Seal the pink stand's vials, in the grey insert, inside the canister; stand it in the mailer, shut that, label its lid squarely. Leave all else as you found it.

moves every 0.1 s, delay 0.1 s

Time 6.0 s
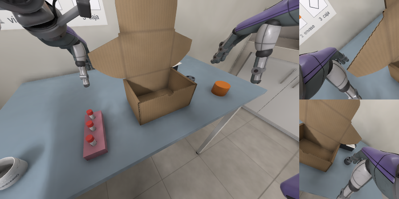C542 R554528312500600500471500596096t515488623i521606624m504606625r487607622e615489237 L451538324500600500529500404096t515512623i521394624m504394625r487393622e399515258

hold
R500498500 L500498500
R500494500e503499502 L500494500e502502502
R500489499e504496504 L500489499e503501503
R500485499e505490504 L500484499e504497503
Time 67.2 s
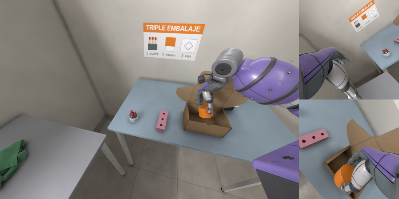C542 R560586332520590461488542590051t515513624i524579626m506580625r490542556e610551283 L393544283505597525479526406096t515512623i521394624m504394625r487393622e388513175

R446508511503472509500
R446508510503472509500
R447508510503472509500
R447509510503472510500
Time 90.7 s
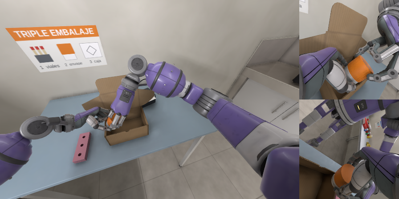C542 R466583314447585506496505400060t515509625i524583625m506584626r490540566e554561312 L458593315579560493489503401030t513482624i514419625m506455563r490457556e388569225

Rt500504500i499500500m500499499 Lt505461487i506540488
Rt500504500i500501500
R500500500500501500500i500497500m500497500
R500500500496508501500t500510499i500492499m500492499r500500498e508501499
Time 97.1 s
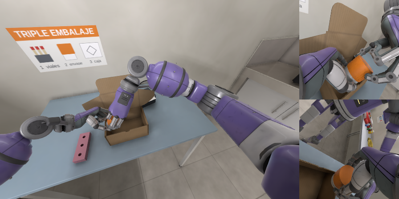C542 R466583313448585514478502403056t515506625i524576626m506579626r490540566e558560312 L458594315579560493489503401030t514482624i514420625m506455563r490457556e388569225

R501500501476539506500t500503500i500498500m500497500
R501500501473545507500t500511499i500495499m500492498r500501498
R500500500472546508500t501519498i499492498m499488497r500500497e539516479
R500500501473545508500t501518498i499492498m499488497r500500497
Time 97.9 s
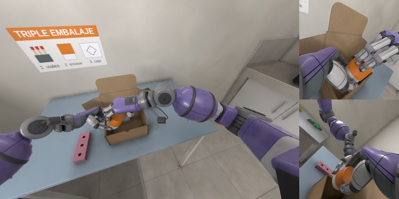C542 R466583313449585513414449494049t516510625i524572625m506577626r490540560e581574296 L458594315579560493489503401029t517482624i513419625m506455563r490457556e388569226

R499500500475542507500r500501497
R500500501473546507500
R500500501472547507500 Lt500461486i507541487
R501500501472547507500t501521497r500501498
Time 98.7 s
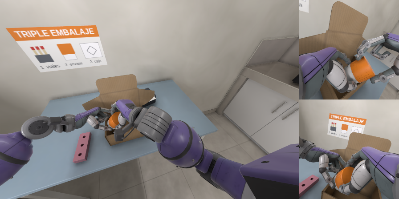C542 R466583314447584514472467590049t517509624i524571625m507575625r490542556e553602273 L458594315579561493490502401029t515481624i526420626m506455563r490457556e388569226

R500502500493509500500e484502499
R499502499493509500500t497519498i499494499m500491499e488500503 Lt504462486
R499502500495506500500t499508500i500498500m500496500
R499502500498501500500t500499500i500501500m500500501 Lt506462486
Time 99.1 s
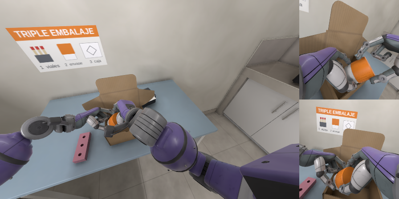C542 R466583314448584515483473595050t517508624i524571625m507575625r490543555e548603273 L458594315579561493489502401029t515481624i526420626m506455563r490457556e388569225

R499503500500497499500i500501500m500501500
R500502500502494498500t500499500i500502500m500502500
R500500500507487497500t499499500i500502500m500502499 Lt509462486i493541485
R500500500513478496500t498497500i500505500m500505500r500500501
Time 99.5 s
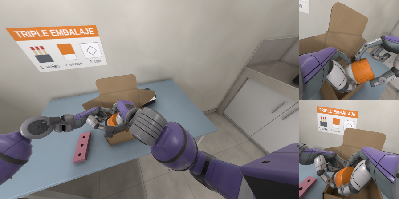C542 R466584314449585514471467590057t518505624i525575625m507579625r490543555e552602274 L458594315579561493489503401030t515482624i514420625m506455563r490457556e388569225

R500500500519467495500t498493500i499517500m500512500r500498505e551479522 Lt511461486i497541486
R500500499525458494500t498496500i499519500m500511500r500498507 Li506537490
R500500498527454493500t498500500i499516499m499509500r500498508 Lt502459486
R500500498528452493500t499504500i500503500
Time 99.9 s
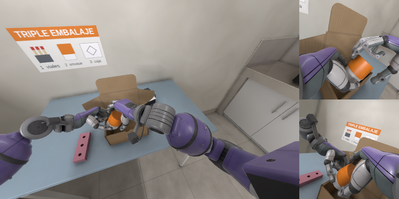C542 R465584313449585514430450552076t516501624i524593625m507591625r490541562e573590285 L457594315579561493489503401029t525482624i513420625m506455563r490457556e387569225

R500498500525456494500i500497500m500499500r500500504 Lt496461486i506538488
R501498502522462495500i500495501r500500502
R501498502521464495500t499501500i500497500
R501499502521465495500 Lt497462486i507539488
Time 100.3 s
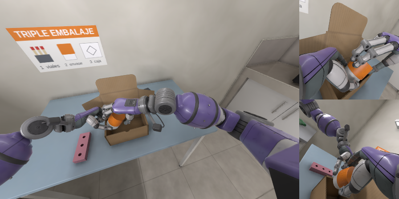C542 R466584313450585514414451489071t516504624i524590625m506590625r490540566e582569299 L458594315579560493489503401029t522481624i513420625m506455563r490457556e388569225

R500498501521464496500m500499500
R499499500523461495500
R499498499526457494500
R499498499526458493500
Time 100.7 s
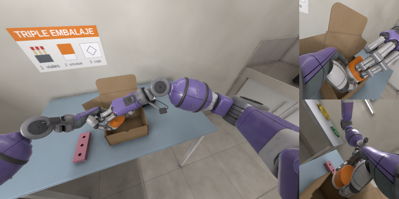C542 R466584313448585514433470432070t515504624i524589625m507590625r490540566e574563306 L458594315579561493489503401029t516482624i516419626m506455563r490457556e388569225

R499499500523462494500
R500500500516472495500
R500500500508487497500
hold
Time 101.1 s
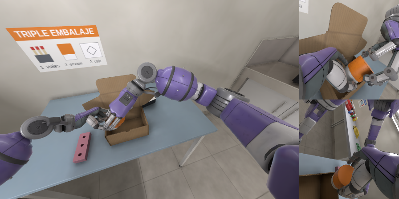C542 R465584313448585514465494407070t515504624i524589625m507589625r490540566e564559311 L458594315579561493489503401029t516482624i517419626m506455563r490457556e388569225

R501500500500500500500
hold
hold
R503502503498498505500t500503500i500498500m500498500 Lt504459485i504543485
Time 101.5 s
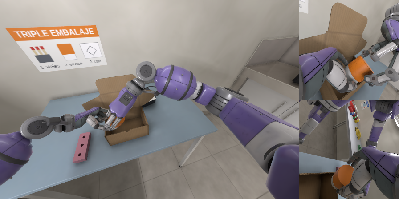C542 R466584313448585513465493407070t515504624i524589625m507589625r490540566e564559311 L458594315579560493489503401029t516482624i517419626m506455563r490457556e388569225

R505504504496497509500t501513500i500493500m500494500r500500498e509509494 Lt504458484
R505504504496498507500t500504500i500494500m500495500r500500501
R501501501498500503500t500499500i500494500m500495500r500500501
R499500499i500495500m500495500r500500501
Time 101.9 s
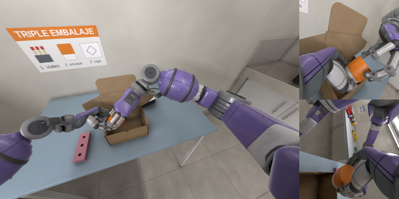C542 R467584314441580508468486406060t515509625i524583625m506584625r490540566e566562309 L458594315579561493489503401029t516482624i513419625m506455563r490457556e387569225

Ri500495500m500495500
Ri500495500m500495500
Ri500495500m500495500
Ri500499500m500495500
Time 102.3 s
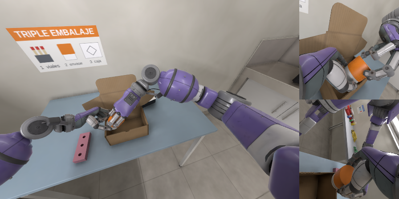C542 R467584314441580508468486406056t515506625i524577625m506578625r490540566e567562309 L458594315579561493489503401029t516481624i513419625m506455563r490457556e388569225

R500500500499502500500i500501500m500495500
R500500501494508501500t501512500i499495500m500495499r500500499
R501500501488516502500t502529496i499486498m499488496r500500497
R501500500481525503500t503544490i498479495m499481493 Lt502458484i508544485
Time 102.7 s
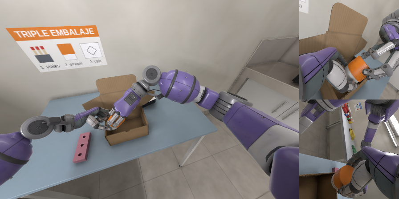C542 R467585314441580508458478412053t515509625i524577625m506576625r490540565e569564308 L458594315579560493489503401029t516481624i513419625m506455563r490457556e388569225

R500500500477532503500t504544489i498478494m499479492r500500497
R500500500474536503500t504545487i498475493m499476491r500500497e531506484
R500499500474536504500
R501500500477532504500m500476492r500500497
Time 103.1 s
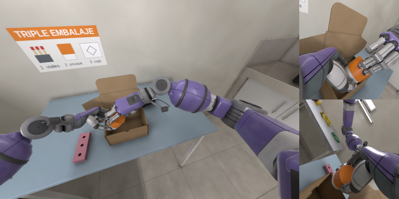C542 R467584314441581508427452452049t514511624i524576625m506575625r490540561e580566302 L458593315579560493489503401029t515481624i513419625m506455563r490457556e388569225

R501500500480528503500r500500497
R501500500483524503500
R501500499484521503500t506544487r500501497
R500500498484520503500
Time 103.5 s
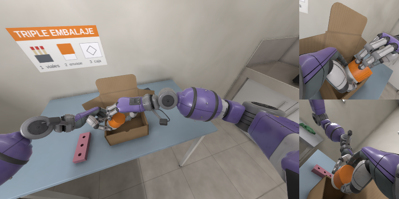C542 R467584314441580508420441499049t513511624i525575625m507576625r490541557e587565298 L458593315579560493488503401029t515482624i513420625m506455563r490457556e388569225

R500499498484520502500
R500499499485521502500t507544487r500501499
R500499500485521502500
R500499500485521502500
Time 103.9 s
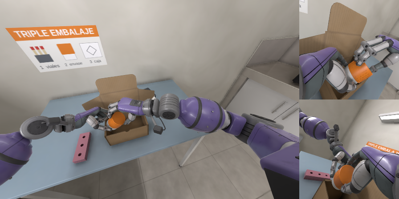C542 R467584314441580508426442534050t513511624i525575625m507576625r490542556e585577291 L458593315579560493488503401029t514482624i513420625m506455563r490457556e388569225

R500499499485521502500
R500499499485521502500
R500499499485521502500t508545487r499501500
R500499500485522502500
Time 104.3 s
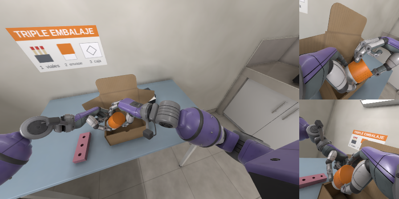C542 R467585314441580508440449562050t513510624i525575625m507576625r490542556e578590283 L458593315579560493488503401029t513482624i513420625m506455563r490457556e388569225

R501499499485522502500
R500499499485521502500
R500498499485521502500
R500498499484521502500t508545487e466513492
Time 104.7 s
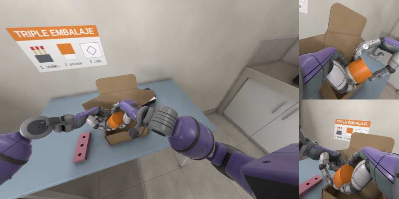C542 R467585315441580508463464586050t514510624i525575625m507576625r489543556e566598276 L458593315579560493488503401029t513482624i513420625m506455563r490457556e388569225

R500498499485520502500
R500498499490513501500
Rt510545487i496475493m498476491
hold
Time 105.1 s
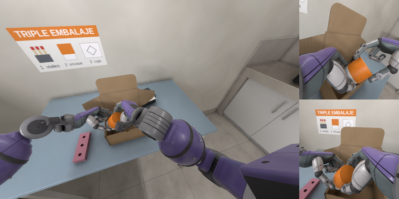C542 R467585314441580508481476595050t513510624i525575625m508576625r489543556e557601275 L458593315579560492488503401029t512482624i513420625m506455563r490457556e388569226

hold
R500498499497505500500t511545486
R500499499493510501500
R500499499491513501500
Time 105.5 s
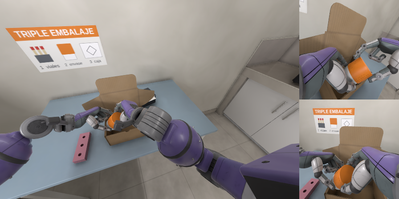C542 R467585314441580508486480597050t514511624i525576625m507576625r489543556e554602274 L458593315579560492488503401029t512482624i513420625m506455563r490457556e388569226

R500498499491512501500e482500503
R500498499494508501500
hold
Rt512545487
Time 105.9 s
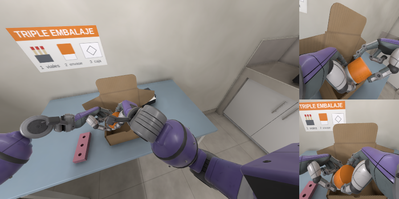C542 R467585314440580508497488599050t513511624i525576625m507576625r489543556e550602274 L458593315579560492487503401029t512482624i513420625m506455563r490457556e388569226

hold
hold
R500498499497504500500e494498504
R501498499495507500500e491497507
R500498499493509501500e489496507
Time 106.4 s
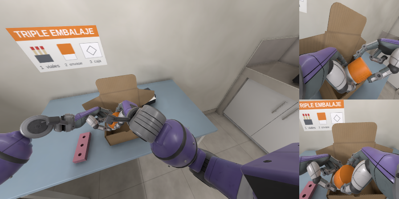C542 R467585314441580508501490600050t513510624i525576625m507576625r489543556e549601276 L458593315579560491487503401029t512482624i513420625m506455563r490457556e388569226

R500499499494509501500t513545486
R500498500496506501500e492498504
R501499500497503500500
Rt515545486i495475493
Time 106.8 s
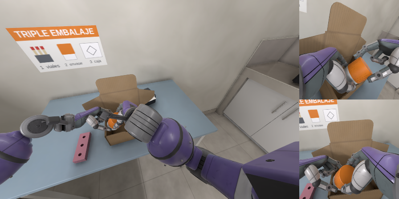C542 R467585314441580508508495600050t512510624i525575625m508576625r489543556e547601277 L458593315579560491487502401029t512482624i513420625m506455563r490457556e388569226

hold
R500499499t516546486 L500500500500500500500
hold
hold
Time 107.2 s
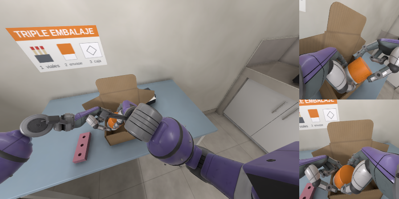C542 R467584314441580508507496600051t513510624i523575625m507576625r489543556e547600277 L458593314579560489485501401029t512481624i513420625m506455563r490457556e388569227

hold
L500500500500500500500
hold
hold
hold
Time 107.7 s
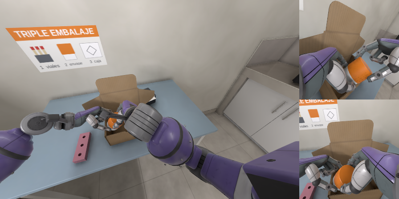C542 R467584314441580508507496600051t514510624i523575625m507576625r489543556e547600277 L458593314579560487484500401029t512481624i513420625m506455563r490457556e388569227

Lt506460486i507542486
Lt503480496i504521497
Lt500501500i499500500
Li497499500
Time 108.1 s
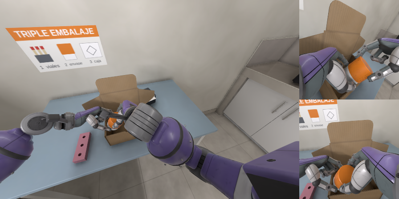C542 R467584314441580508508496600050t522509625i522576625m506574625r489543556e547600277 L458593314579560487484500401031t512483624i515418626m506455563r490457556e388569227

Ri498475493m499478493 Lt499502500i497499499
Rt501546486m499481493 Lt500501500i499498500
Rt497546487m500482494 Lt500501500i499497500
Rt494546487 Lt502510500i501492500m500501505r500502504
